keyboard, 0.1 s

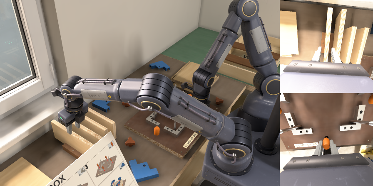R 268 846 934, 1 100 0, 60 0 80, 24. L -262 768 787, -16 98 13, 60 0 80, 33. Base. Camera 908, 0 60 80, 100 -1 0

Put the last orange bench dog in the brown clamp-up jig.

R> d1 f2 w1 x13
